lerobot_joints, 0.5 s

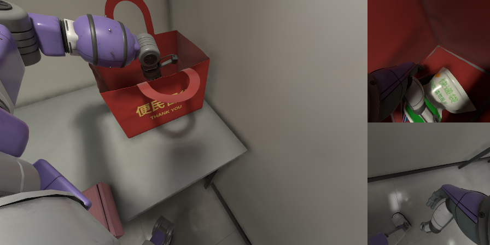R joints 2 47 -52 73 5 -20 140, 28 -304 437, -10 60 -80, 13 -78 -61, 45, tips 15 17 124, 21 77 125, 4 77 125, -13 77 122. L joints 121 66 -114 95 70 -64 82, 505 371 811, -24 -24 -94, -67 -66 34, 96, tips 15 36 108, 21 -128 109, 4 -130 109, -12 -131 104. Torso joints 386. Base. Head 32 54. Camera 162 38 1255, 50 30 -81, 52 -85 0
{"right_j1.pos": 1.7, "right_j2.pos": 46.6, "right_j3.pos": -51.9, "right_j4.pos": 73.1, "right_j5.pos": 5.2, "right_j6.pos": -20.3, "right_j7.pos": 140.4, "right_grip.pos": 47, "right_thumb_x.pos": 15.2, "right_thumb_y.pos": 16.7, "right_thumb_z.pos": 124.2, "right_index_x.pos": 21.2, "right_index_y.pos": 76.9, "right_index_z.pos": 125.0, "right_middle_x.pos": 4.2, "right_middle_y.pos": 76.8, "right_middle_z.pos": 125.3, "right_ring_x.pos": -12.6, "right_ring_y.pos": 77.3, "right_ring_z.pos": 121.5, "left_j1.pos": 121.5, "left_j2.pos": 65.8, "left_j3.pos": -114.2, "left_j4.pos": 95.4, "left_j5.pos": 70.5, "left_j6.pos": -63.9, "left_j7.pos": 82.1, "left_grip.pos": 100, "left_thumb_x.pos": 14.9, "left_thumb_y.pos": 35.7, "left_thumb_z.pos": 107.8, "left_index_x.pos": 21.0, "left_index_y.pos": -128.3, "left_index_z.pos": 108.8, "left_middle_x.pos": 3.9, "left_middle_y.pos": -129.9, "left_middle_z.pos": 108.8, "left_ring_x.pos": -12.5, "left_ring_y.pos": -130.8, "left_ring_z.pos": 104.3, "t1.pos": 385.9, "forward.pos": 0.0, "left.pos": 0.0, "turn_left.pos": 0.0, "pan.pos": 31.6, "tilt.pos": 54.4}

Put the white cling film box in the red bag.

{"right_j1.pos": 1.7, "right_j2.pos": 46.5, "right_j3.pos": -51.9, "right_j4.pos": 72.8, "right_j5.pos": 5.1, "right_j6.pos": -20.2, "right_j7.pos": 140.4, "right_grip.pos": 47, "right_thumb_x.pos": 15.3, "right_thumb_y.pos": 16.8, "right_thumb_z.pos": 124.2, "right_index_x.pos": 21.2, "right_index_y.pos": 76.9, "right_index_z.pos": 125.0, "right_middle_x.pos": 4.3, "right_middle_y.pos": 76.5, "right_middle_z.pos": 125.1, "right_ring_x.pos": -12.5, "right_ring_y.pos": 77.2, "right_ring_z.pos": 121.5, "left_j1.pos": 126.4, "left_j2.pos": 67.6, "left_j3.pos": -115.6, "left_j4.pos": 97.8, "left_j5.pos": 72.3, "left_j6.pos": -66.8, "left_j7.pos": 80.9, "left_grip.pos": 100, "left_thumb_x.pos": 15.1, "left_thumb_y.pos": 31.3, "left_thumb_z.pos": 110.8, "left_index_x.pos": 21.1, "left_index_y.pos": -124.3, "left_index_z.pos": 111.5, "left_middle_x.pos": 3.9, "left_middle_y.pos": -124.5, "left_middle_z.pos": 113.0, "left_ring_x.pos": -12.5, "left_ring_y.pos": -125.9, "left_ring_z.pos": 108.8, "t1.pos": 386.5, "forward.pos": -0.2, "left.pos": 0.1, "turn_left.pos": 0.0, "pan.pos": 31.6, "tilt.pos": 54.4}
